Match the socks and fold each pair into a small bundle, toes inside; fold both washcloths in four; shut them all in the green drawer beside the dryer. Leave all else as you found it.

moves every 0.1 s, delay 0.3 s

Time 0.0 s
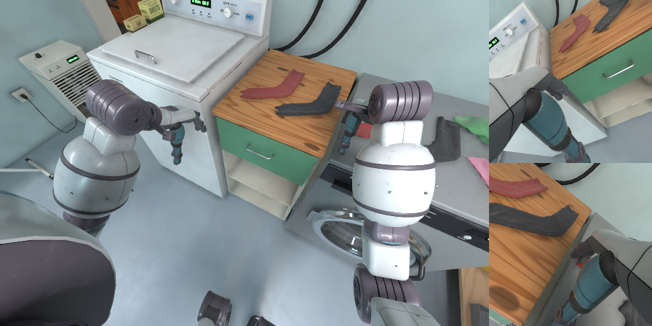C557 R582621356500600500540500592119t521486652i530630654m506630655e578639244 L453620345500600499461500408119t521514652i530370654m506370654e384639259 E523557

hold
E490497
E466491
E432481
E398472
E374465
E364462
E372464
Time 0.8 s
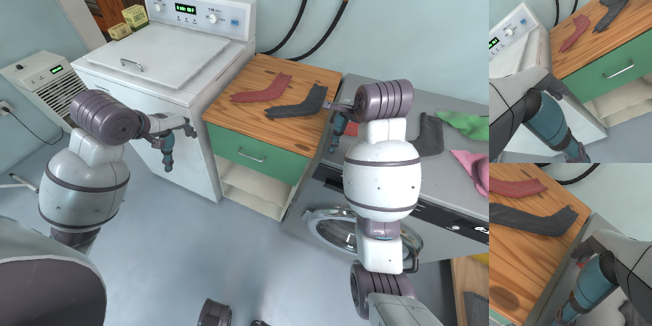C555 R569621363500600500531500595119t521486652i530630654m506630655e577639251 L442621340500600499470500405119t521514652i530370654m506370654e381640248 E517555

E396471
E432481
hold
hold
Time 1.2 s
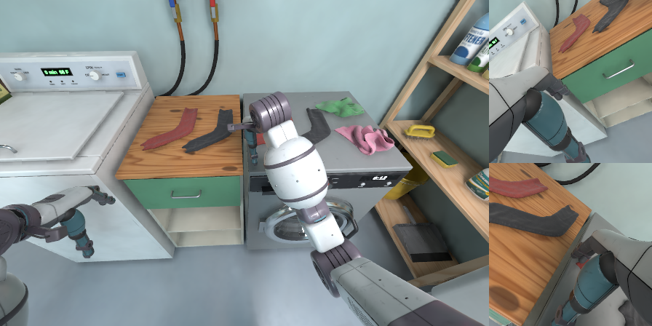C547 R493624380500600500480500598119t521486652i530630654m506630655e556642287 L395624297500600500521500402119t521514652i530370654m506370654e388643187 E488547

hold
hold
hold
hold
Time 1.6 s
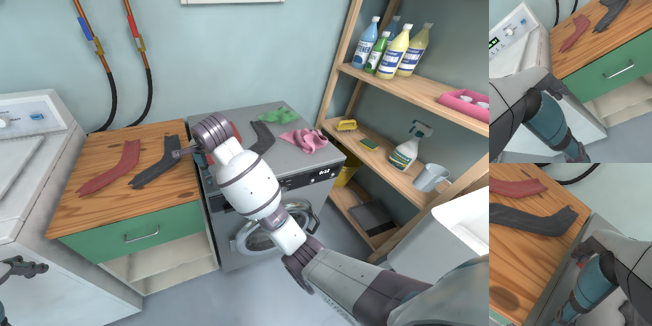C543 R459626375500600500458500591119t521486652i530630654m506630655e541644298 L382625271500600500543500410119t521514652i530370654m506370654e400644162 E474543

R501493502t500501500i500499500m500499500e507494511 L502494504500503500500t500499500i500501500m500501500
R502485504t500504501i500496501m500495500e512487522 L505487509500505500500t500496501i500504501m500505500
R504474508t500508501i500492501m500492500e507483526 L508479515500509500500t500492501i500508501m500508500e464482512
R505471510499501500500t500510501i500490501m500490500e497484522 L512475520500512500500t500490501i500510501m500511500e447467508
R507472513t500511500i500489500m500489500 L514476524500514500500t500489500i500511500m500511500e445463511
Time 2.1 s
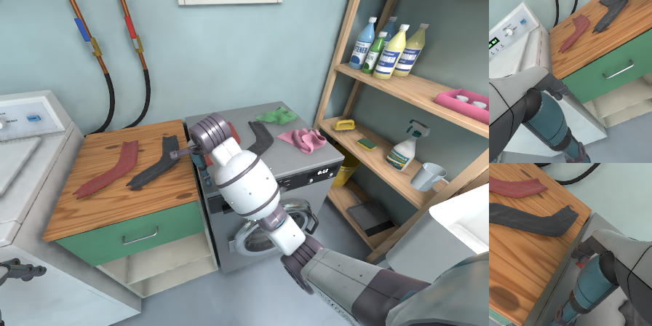C543 R458625375500600500457500590119t521487652i530629654m506630655e541643300 L382624271501600500543500409119t521513652i530371654m506370654e400644163 E474543

R508480516t500511500i500490500m500489500 L517481527500514500500t500489500i500510500m500511500e462475523
R511488520500501500500t500511500i500490500m500489500 L520486530500514499500t500489500i500510500m500511500e478489533
R512493524t500511500i500490500m500489500 L523488532501513499500t500489500i500510500m500511500
R513496526500502500500t500511500i500489500m500489500 L524492533501513499500t500489500i500511500m500511500
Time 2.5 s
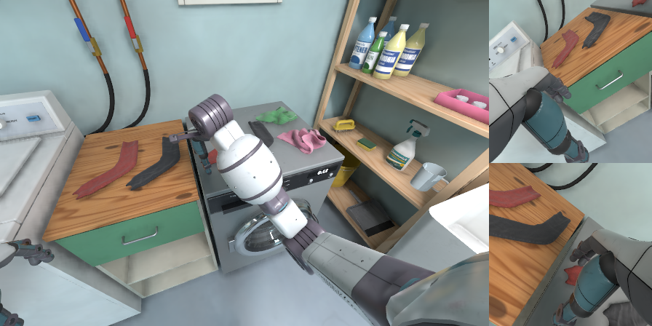C543 R460614378500600500458500591101t522498653i530618655m506619654e542637309 L386615278499600499529500404100t522502653i530382655m506381654e383634168 E474543

R513496527t500511500i500490500m500489500 L524492533501513500500t500489500i500510500m500511500
R515496529500502500500t500510500i500490500m500489500 L525493533500513500500t500490500i500511500m500511500
R516497532t500510500i500490500m500489500 L527493535500512499500t500490500i500510500m500510500e491491540
R518497535t500508500i500495500m500495500 L528494536501512499500i500505500m500505500e488486537
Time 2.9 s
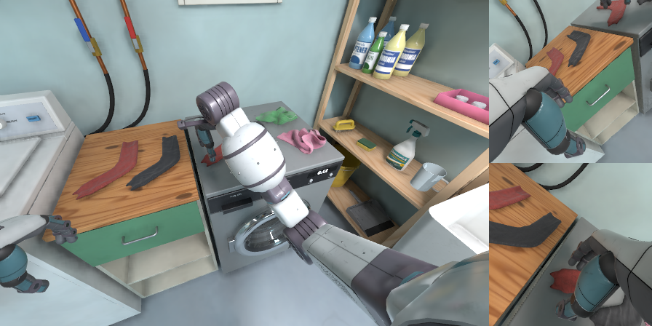C543 R464611387500600500459500591074t522511653i530605655m506605654e543633313 L395611291500600500510500401073t522489653i530395655m506395654e375630182 E474543

R519498537500501500500t500502500i500496500m500496500 L529495536501512499500t500498500i500504500m500504500
R519499539500502500500t500502500 L530496536501513499500t500498500
R520497542501502501500i500496500m500498500 L532496538501513499500i500504500
R522499545t499500500i500499500 L533497540500512500500t499500500i500501500
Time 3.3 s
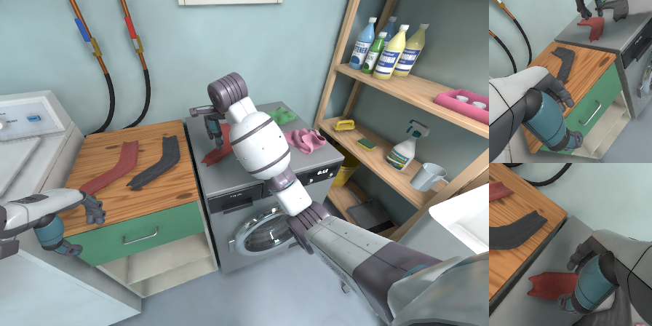C543 R471609400500600499461501592050t522523653i530593655m506593655e545629318 L405608305499600499493499400050t522478653i530407655m506407654e371626199 E474543

R524499546501501500500t500501500 L535498540500512500500t500499500
R523500545501502500500 L534498538501512500500i500499500
R521500542 L531499534501510499500
R516500534 L524500526501508499500
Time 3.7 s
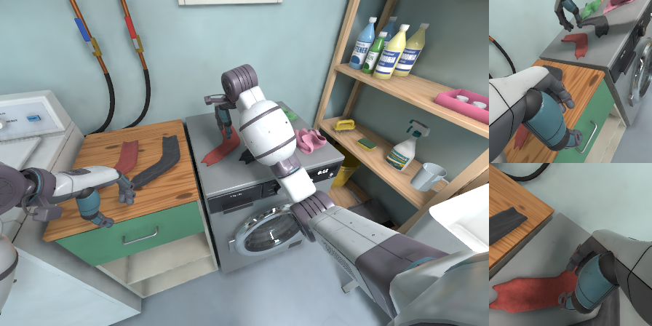C543 R479608416500600499463501593046t521524653i530590655m506591654e548623324 L418606320500600499476499403046t521476653i530410655m506409654e374625217 E474543

R512499525 L518500519501506499500
R506500513 L510500510
hold
hold
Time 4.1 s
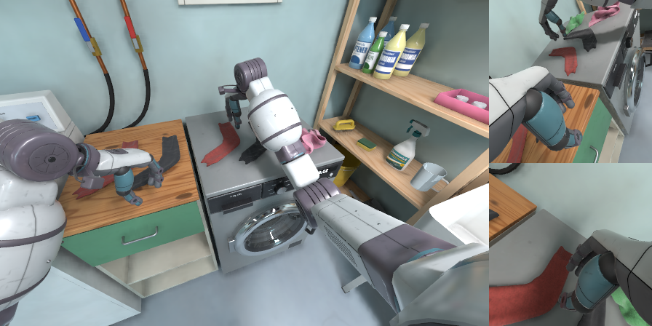C543 R487608433500600499464501593046t521525653i530591655m506591654e550616330 L431606333500600499462499408046t521476653i530409655m506409654e379623233 E474543

L500500499500500500500
R500500500 L500500500
hold
B504500500
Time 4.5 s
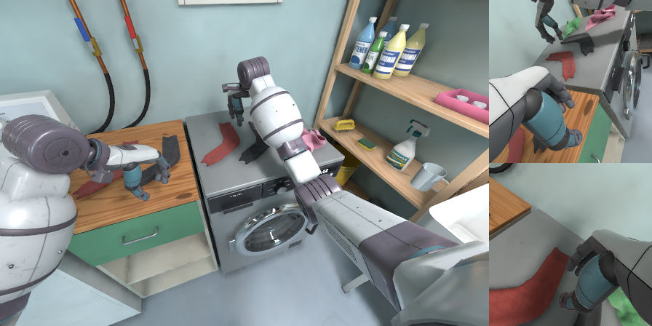C543 R489608436500600500464500593046t521525653i530591655m506591654e551615331 L433606336500600500459500409046t521476653i530409655m506409654e381623236 E474543

B517500500
B533500500
B546500500
B550500500
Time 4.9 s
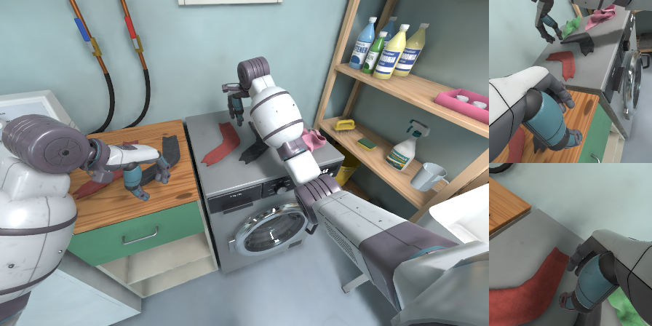C543 R489608436500600500464500593046t521525653i530591655m506591654e550615332 L433606336500600500459500409046t521476653i530409655m506409654e381623237 E474543

B543500500
B526500500
hold
hold
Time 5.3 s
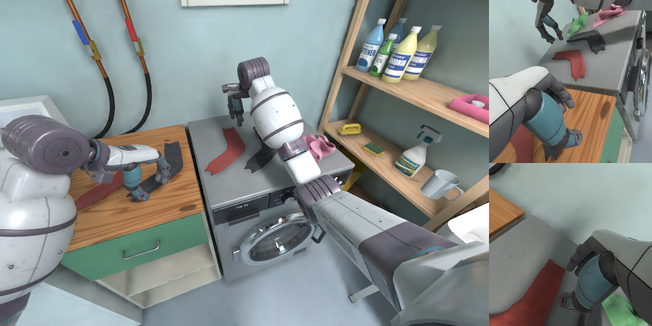C543 R489609436500600500464500593046t521525653i530591655m506591654e551615331 L433606336500600500459500409046t521476653i530409655m506409654e381623236 E474543

hold
hold
hold
hold
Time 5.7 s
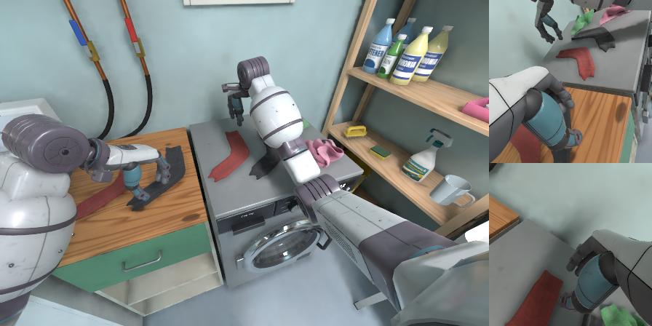C543 R489608436500600500464500593046t521525653i530591655m506591654e551615332 L433606336500600500459500409046t521476653i530409655m506409654e381623236 E474543

hold
hold
hold
hold
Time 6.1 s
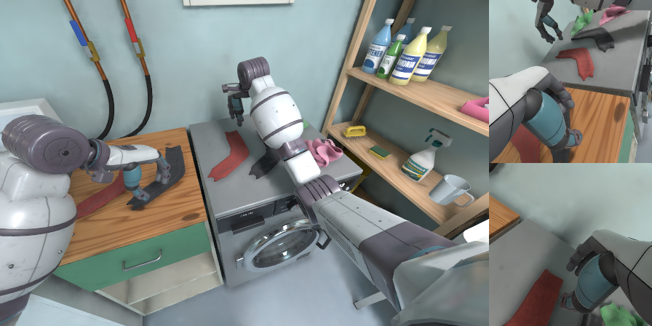C543 R489609436500600500464500593046t521525653i530591655m506591654e551615331 L433606336500600500459500409046t521476653i530409655m506409654e381623236 E474543

R498501501 L506501508500501500500
R497500501 L515500516500502500500
R496500501 L525501525500503500500
R495502502500499500500 L530502532500504500500
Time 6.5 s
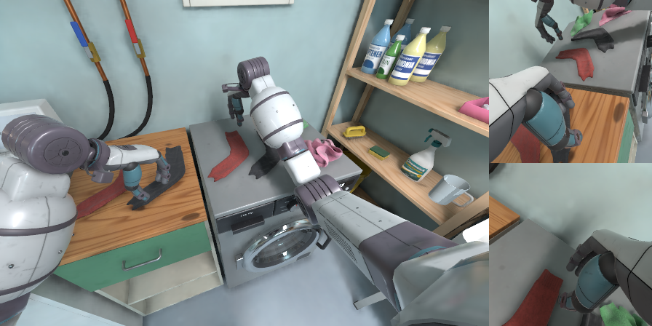C543 R489608436500600500464500593046t521525653i530591655m506591654e551615331 L433606336500600500459500409046t521476653i530409655m506409654e381623236 E474543

R494505502 L534505536500505500500
R493506501 L536506538501505500500
R494507501500499500500 L536509537501506500500
R494508501 L535510535501506500500
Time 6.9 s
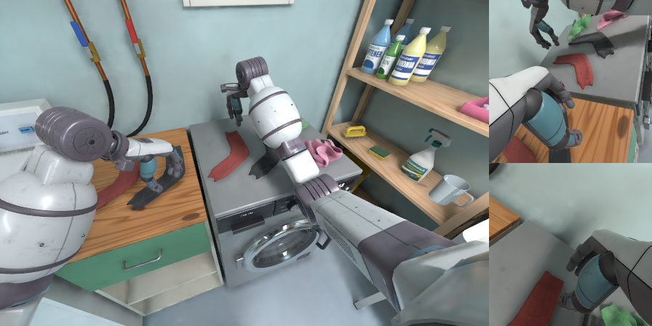C543 R487609437500600500464500593046t521525653i530591655m506591654e550614332 L442606345500600499456500410046t521476653i530409655m506409654e386622246 E474543

R496510501 L532513533501506500500
R496512500500499501500 L530514532501505500500e515492521
R498513500 L528516529501505499500e501483518
R499515500500499500500 L526518526501505499500e493478516
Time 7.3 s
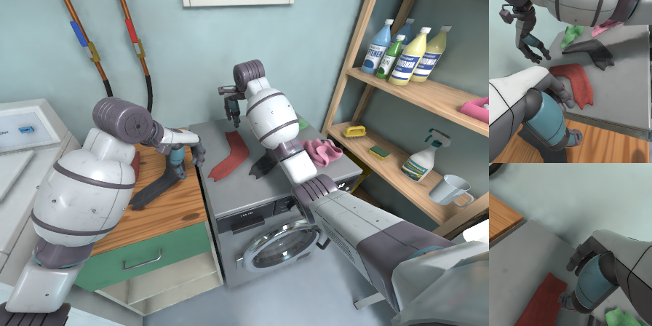C543 R485611437501600500463500593046t521525653i530591655m506591654e548615331 L456610359500600499449499414046t521476653i530409655m506409654e396620258 E474543

R499519500 L521522522501504499500e499487512
R499524500 L518526519501503500500
R500525500 L514525514
R501521500 L510521509501501499500
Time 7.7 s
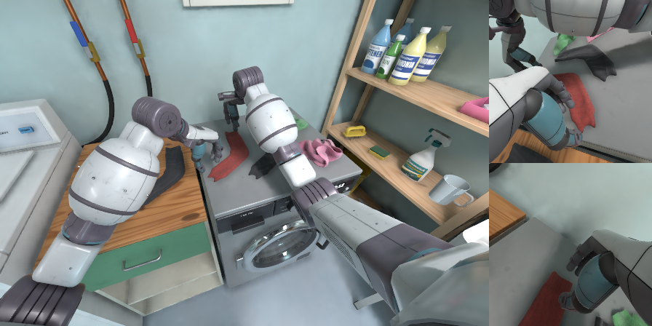C543 R484617437500600500461500592046t521525653i530591655m506591654e548617330 L468616371500600499442499418046t521476653i530409655m506409654e398614267 E474543

R500511500 L504512504
hold
hold
L500500500500500500500
